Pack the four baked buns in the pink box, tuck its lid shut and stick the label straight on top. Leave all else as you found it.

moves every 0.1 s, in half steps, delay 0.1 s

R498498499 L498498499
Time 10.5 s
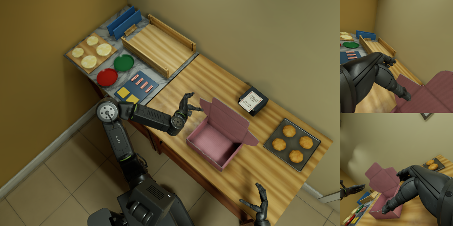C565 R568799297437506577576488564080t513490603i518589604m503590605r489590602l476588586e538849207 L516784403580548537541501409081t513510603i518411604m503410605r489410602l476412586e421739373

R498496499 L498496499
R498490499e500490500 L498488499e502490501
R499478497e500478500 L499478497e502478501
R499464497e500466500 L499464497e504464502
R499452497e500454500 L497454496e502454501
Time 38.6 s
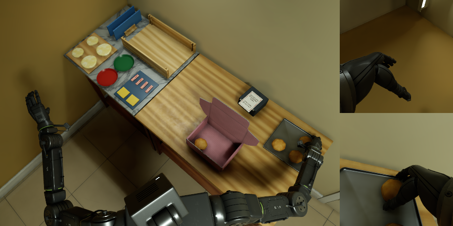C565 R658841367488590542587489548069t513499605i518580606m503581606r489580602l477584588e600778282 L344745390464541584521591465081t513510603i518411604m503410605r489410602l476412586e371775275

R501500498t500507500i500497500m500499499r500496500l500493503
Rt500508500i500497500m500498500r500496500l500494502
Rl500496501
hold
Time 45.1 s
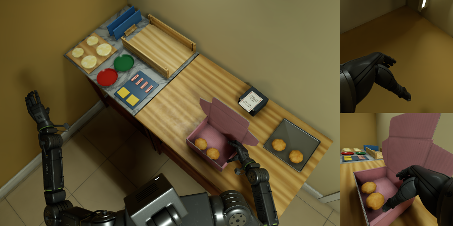C565 R555814346445578530519476595080t513493604i518586605m503586605r489586602l477585587e579788238 L344745390464541584521591465081t513510603i518411604m503410605r489410602l476412586e371775275

R617498406499540506500e437456405
R624500418500542504500e428478429
R632502433499544506500e440490453
R638506454499546506500e465502481
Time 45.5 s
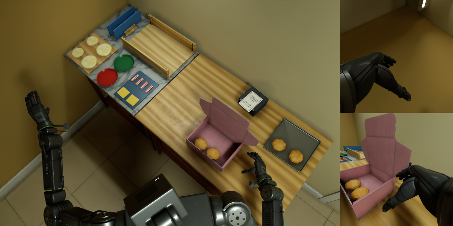C565 R577813331451575544544478587080t513493604i518586605m503586605r489586602l477585587e569780220 L344745390464541584521591465081t513510603i518411604m503410605r489410602l476412586e371775275

R644510474499546506500e484516506
R646512497499544506500e504528529
R643514516499542506500
R640514532497542505500
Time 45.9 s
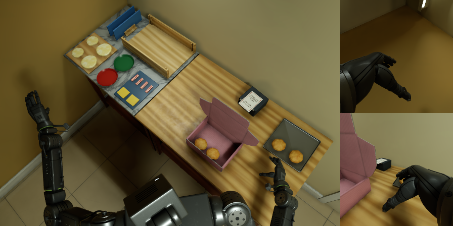C565 R597814329459574553562480576080t513493604i518586605m503586605r489586602l477585587e568781221 L344745390464541584521591465081t513510603i518411604m503410605r489410602l476412586e371775275

R639514543498542504500
R639514548498542504500
R639514548500540504500
R637514547500540504500
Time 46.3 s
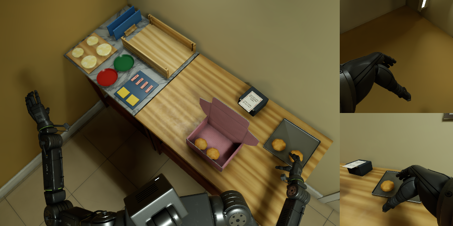C565 R620816337469573560578483561080t513493604i518586605m503586605r489586602l477585587e574787231 L344745390464541584521591465081t513510603i518411604m503410605r489410602l476412586e371775275

R631518546500540504500
R602532536498532504500
R569546522499522502500
R537540511
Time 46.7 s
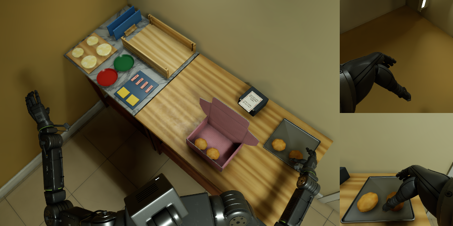C565 R639820344479573565588485545080t513493604i518586605m503586605r489586602l477585587e581791246 L344745390464541584521591465081t513510603i518411604m503410605r489410602l476412586e371775275

hold
hold
R501504498498502499500
hold
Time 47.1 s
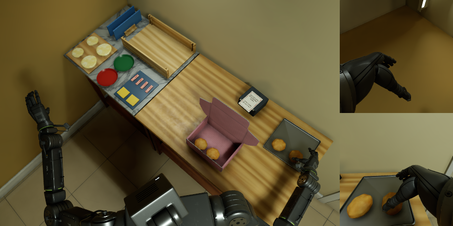C565 R643824345481573566590485542080t513493604i518586605m503586605r489586602l477585587e582792250 L344745390464541584521591465081t513510603i518411604m503410605r489410602l476412586e371775275

hold
hold
hold
R500510500495498497500
R498522504487498496500
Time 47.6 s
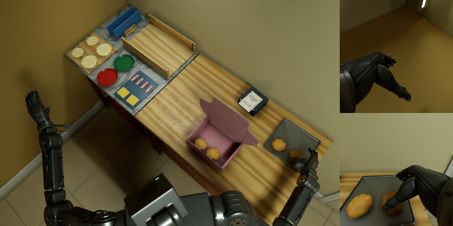C565 R643825345482574565590485542080t513493604i518586605m503586605r489586602l477585587e581792250 L344745390464541584521591465081t513510603i518411604m503410605r489410602l476412586e371775275

R498540508478496494500
R498550513472494493500
R498558513472494493500
R497556512477496493500
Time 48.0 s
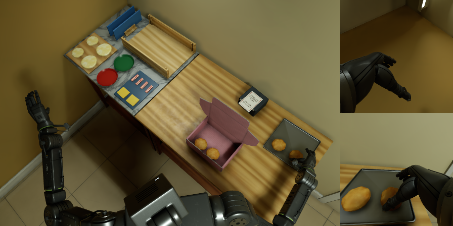C565 R642832347483582554588488546080t513493604i518586605m503586605r489586602l477585587e583793254 L344745390464541584521591465081t513510603i518411604m503410605r489410602l476412586e371775275

R497550507
R497540505t500501500i500499500m500498500r500497500l500498501
R498526504t500506500i500493500m500492500r500492500l500493503
Rt500510500i500490500m500488500r500488500l500491504
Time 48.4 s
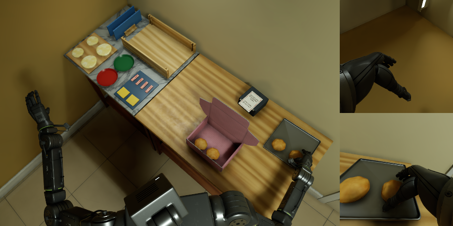C565 R642839348484586549588489547079t513493604i518585606m503585605r489585602l477584588e583794257 L344745390464541584521591465081t513510603i518411604m503410605r489410602l476412586e371775275

R500506500i500491499m500495500r500495500
Rt500506499i500497500m500495500r500495500l500498501
Rt500496499m500498500r500495500l500496501
Rt500502500i500495500m500493499r500491500l500493500
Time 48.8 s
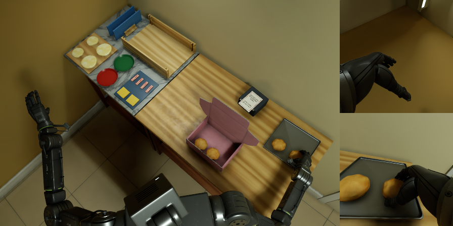C565 R642841348484586549587489547060t513503605i518575605m503576605r489576602l477576591e583794258 L344745390464541584521591465081t513510603i518411604m503410605r489410602l476412586e371775275

Rt500504501m500494500l500493500
Rr500494500
Rt500504500i500497500m500497500r500495500l500498500
Rt500503500
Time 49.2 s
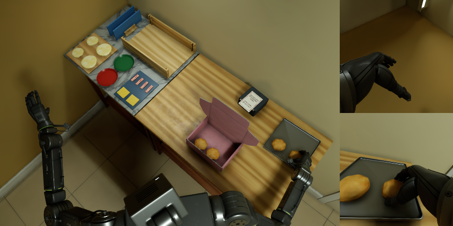C565 R642841348484586549587489547054t513504605i518570605m503571605r490569602l477568592e583794258 L344745390464541584521591465081t513510603i518411604m503410605r489410602l476412586e371775275

R499490497t500503500
R500464496t500503500i500498500m500497500r500496500l500498500
R495434493t500501500
R480406486502500501500i500499500m500498500r500497500
R453400477505500504500l500499500
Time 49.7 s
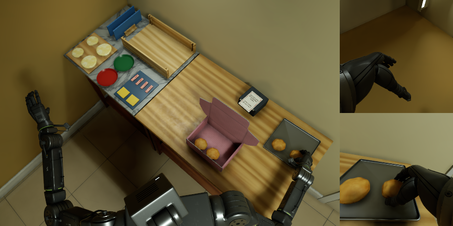C565 R642836348484586549588489547051t513505605i518569605m503569605r490566602l477566592e583794256 L344745390464541584521591465081t513510603i518411604m503410605r489410602l476412586e371775275

R417416469508500506500t500500499l500499500
R389438464510502507500
R372454462512502508500l500499500
R366458464513502506500i500499500m500498500r500498500l500498500e412516435
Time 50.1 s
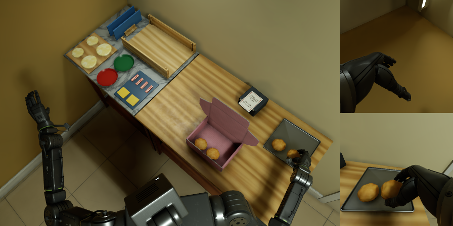C565 R631822344483584552588490546052t513504604i518569605m503568605r490564602l477565592e577795248 L344745390464541584521591465081t513510603i518411604m503410605r489410602l476412586e371775275

R365460468514502509500t500502500i500498500r500497500e428496425
R363464471514502509500m500498500l500498500e445480420
R361468479514502509500m500498500e456472425
R359472492514502509500r500498500e460474441
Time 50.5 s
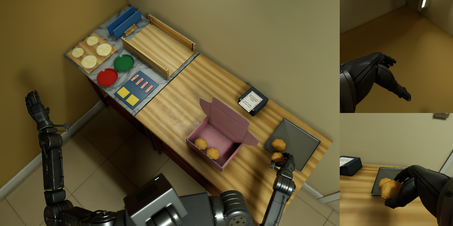C565 R609816339481580558589490544051t513503604i518568605m503567605r490562602l477563592e564796236 L344745390464541584521591465081t513510603i518411604m503410605r489410602l476412586e371775275

R359476507514500509500t500503501i500499500m500498500l500499500e464484460
R360482523512500508500e468498484
R362488537512500508500i500499500e475512506
R367494553510500507500e485526531
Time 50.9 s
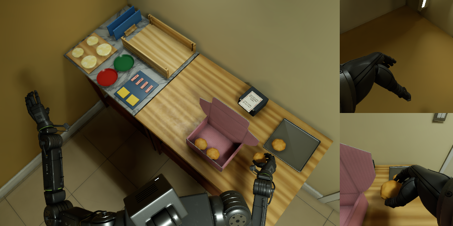C565 R586812339479575563590490542049t513504605i517567605m503566605r490561602l477562592e557793229 L344745390464541584521591465081t513510603i518411604m503410605r489410602l476412586e371775275

R375500566510500507500e497536552
R380506577508500506500e507542572
R387510585506500505500e518544591
R393512593506500505500e524542607
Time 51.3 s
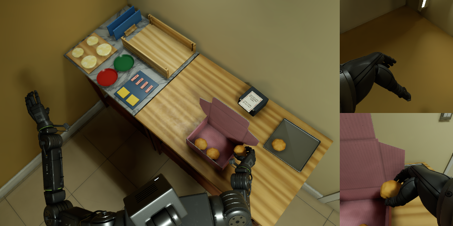C565 R565811349477571567591491540049t513505605i517567605m503565605r490561602l477562592e555799236 L344745390464541584522591465081t513510603i518411604m503410605r489410602l476412586e371775275

R396514594506500505500e515540616
R398514595506500505500e505536622
R398514595e482532620
R404512589505500503500e482524616
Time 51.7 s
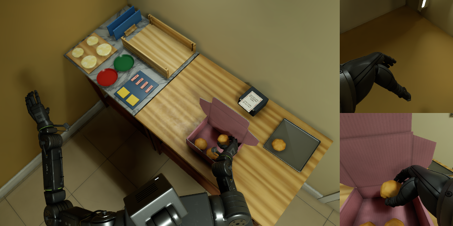C565 R547814364476568570592492539049t513505605i517567605m503565605r490561602l477562592e556806254 L344745390464541584521591465081t513510603i518411604m503410605r489410602l476412586e371775275

R419512576e477516598
R440508555504500502500e479510570
R467504531e483506539
hold
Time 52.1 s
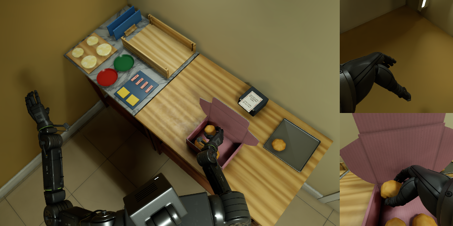C565 R533816378476566571592492538049t513505605i517567605m503565605r490561602l477562592e553809270 L343745390464541584522591465081t513510603i518411604m503410605r489410602l476412586e371775275

hold
hold
hold
hold
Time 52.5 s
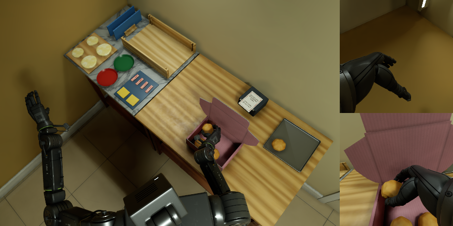C565 R531816380475566571592492539048t513505605i517567605m503565605r490561602l477562592e551809272 L344745390464541584521591465081t513510603i518411604m503410605r489410602l476412586e371775275

hold
hold
R505500498
hold
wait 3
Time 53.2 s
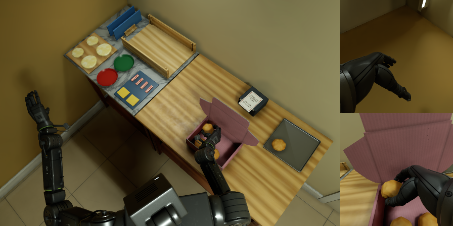C565 R531816380475566571592492539048t513505605i517567605m503565605r490561602l477562592e552809272 L344745390464541584521591465081t513510603i518411604m503410605r489410602l476412586e371775275

R502518501494506499500
R502540505487512496500
R501566512475520492500
R501582516469526491500
R502586519469526491500e449502551
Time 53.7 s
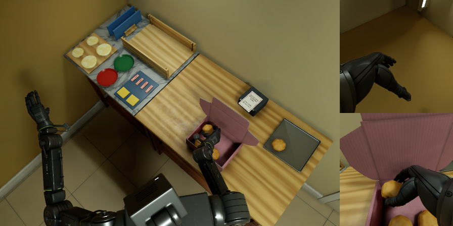C565 R532821380481570568594493534048t513505605i517567605m503565605r490561602l477562592e548810274 L344745390464541584521591465081t513510603i518411604m503410605r489410602l476412586e371775275

R501584516472522493500e459498549
R504570511478516494500e472498540
R504556506484512497500
R503536504t499498500i500504500m500504500r500505501l500504500
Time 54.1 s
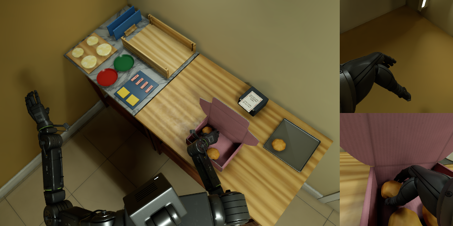C565 R532836383492581558597493523048t513505605i517567605m503565605r490561602l477562592e540810282 L343745390464541584522591465081t513510603i518411604m503410605r489410602l476412586e371775275

R502520501t499493500i500511501m500512501r500514501l500513499
Rt500491500i500515500m500517500r500517501l500520497
R503504499t500492499i500512499m500514499r500515500
Ri500507499m500508499r499512499
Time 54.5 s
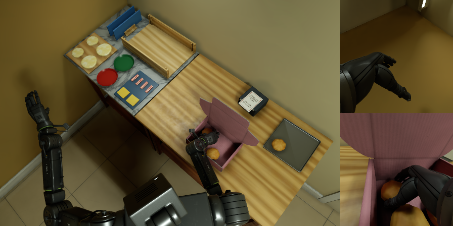C565 R532840384495583555598493520065t512498605i518577606m503576606r490570603l477575591e539810284 L343745390464541584522591465081t513510603i518411604m503410605r489410602l476412586e371775275

Rr499513498l500503498
Rr498514497
Rr498511497
R503484495504498500500r500501500
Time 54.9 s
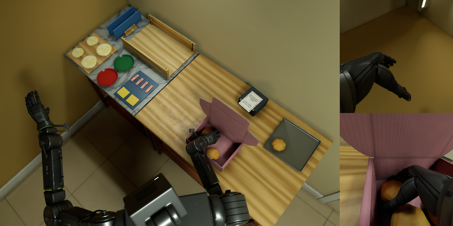C565 R532841384495584555598493520077t512494604i518584605m503584605r490587602l477582589e539810284 L344745390464541584521591465081t513510603i518411604m503410605r489410602l476412586e371775275

R503460490508496502500r501495501
R503432486516488503500r501494502
R502410481526480506500r500496501e541500462
R509398473533476509500t500499500i500502500m500502500r500500501l499504498e558498448
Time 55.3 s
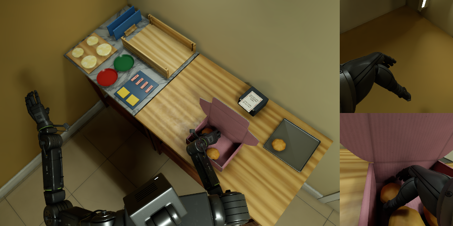C565 R532836383493581558597493522077t512494604i518584605m503584605r490586602l477581589e540810282 L343745390464541584521591465081t513510603i518411604m503410605r489410602l476412586e371775275

R520394463536474509500r500501500
R540408444530478508500i500501500
R565436425521488503500
R587464409511498501500e578472398
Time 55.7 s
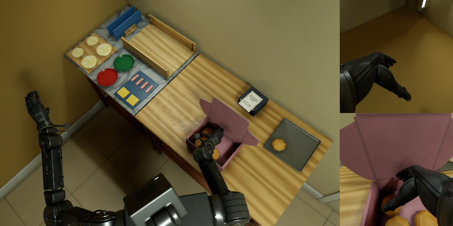C565 R535819378481570569594492533080t512493604i518586605m503586605r490586602l477584588e550809272 L344745390464541584521591465081t513510603i518411604m503410605r489410602l476412586e371775275

R599484401504506497500e574462394
R603494399497510496500e568452393
R605498398495512496500e560444391
R605500398495512496500e553436390
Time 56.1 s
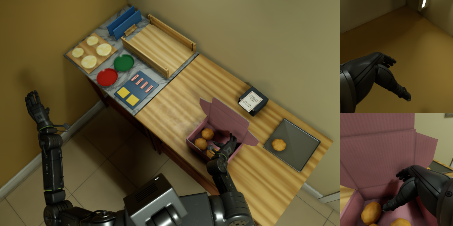C565 R549815363482567572594491533080t512493604i518586605m503586605r490586602l477584588e563804255 L344745390464541584521591465081t513510603i518411604m503410605r489410602l476412586e371775275

R609500399495512496500e548428392
R612502407495512496500e545422402
R621502421496512494500e543420416
R630504443496512494500e544428441
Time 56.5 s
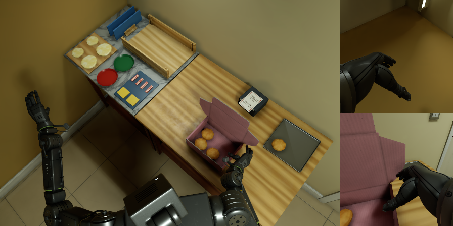C565 R569815346488569571596490526080t512493604i518586605m503586605r490586602l477584588e574789234 L344745390464541584521591465081t513510603i518411604m503410605r489410602l476412586e371775275

R637506469495512496500e550440471
R640510499495510496500e556458503
R640512528497510496500e561474534
R635512552497508496500e563488557
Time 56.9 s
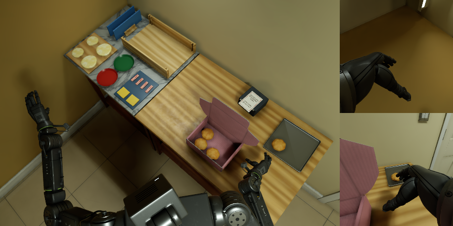C565 R588816341493571570597488522080t512493604i518586605m503586605r490586602l477584588e580782231 L344745390464541584521591465081t513510603i518411604m503410605r489410602l476412586e371775275

R629512569499508497500e564494575
R624512578499508497500e560496587
R621512581e557494592
R604522570499506497500
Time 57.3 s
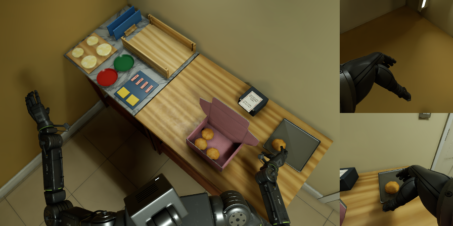C565 R609818351496572569597487519080t512493604i518586605m503586605r490586602l477584588e590780241 L344745390464541584521591465081t513510603i518411604m503410605r489410602l476412586e371775275

R578538551
R546540529498504499500
R523530513
hold
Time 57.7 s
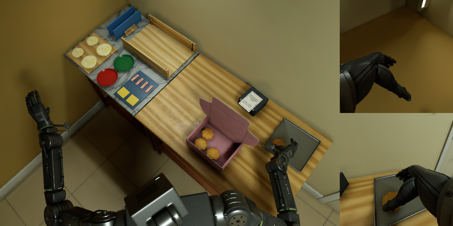C565 R623823361498572569598486517080t512493604i518586605m503586605r490586602l477584588e595781253 L344745390464541584521591465081t513510603i518411604m503410605r489410602l476412586e371775275

hold
hold
hold
R499510502494498499500
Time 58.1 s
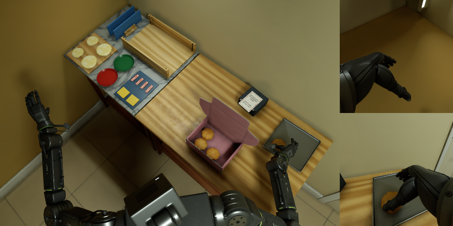C565 R624825362499573569598486516080t512493604i518586605m503586605r490586602l477584588e594782254 L344745390464541584521591465081t513510603i518411604m503410605r489410602l476412586e371775275

R500522504485496499500
R499536511476496499500
R500546513470494499500e530478548
R500552513472494498500e525484550
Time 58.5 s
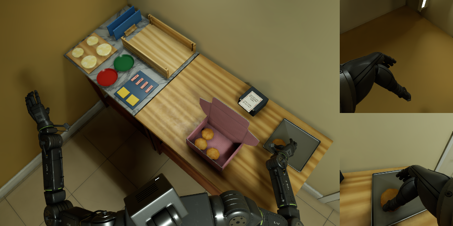C565 R623829363498578562597487519080t512493604i518586605m503586605r490586602l477584588e596781257 L344745390464541584521591465081t513510603i518411604m503410605r489410602l476412586e371775275

R501552512477496498500
R501546507485498499500
R499538506t500505500i500497500m500497500r500497500l500497501
R498526504t500510500i500491500m500492500r500492500l500495502
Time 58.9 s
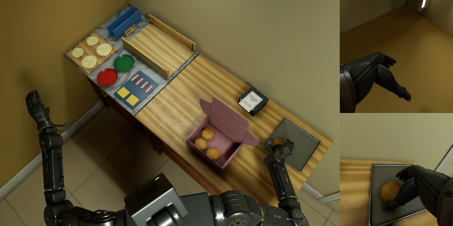C565 R623839365498586552597489523078t512494604i518585605m503585605r490586602l477583588e598780265 L344745390464541584521591465081t513510603i518411604m503410605r489410602l476412586e371775275

R499516502t500506500i500489500m500488500r500488500l500495502
Rt500506500i500496500m500495500r500495500l500496502
Rt500504500i500496500m500495500r500495500
Rt500507500i500499500m500499500r500495500l500497500
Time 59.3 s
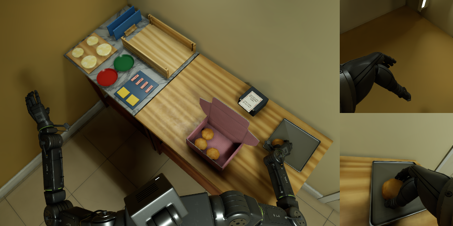C565 R623841365497586551597489523062t513502604i518576605m503577605r490576602l477575592e598781266 L344745390464541584521591465081t513510603i518411604m503410605r489410602l476412586e371775275

Rt500508500i500497500
Rt500508500i500497500m500498500r500495500l500497500
Rr500495500
Ri500497500m500497500r500495500l500498500
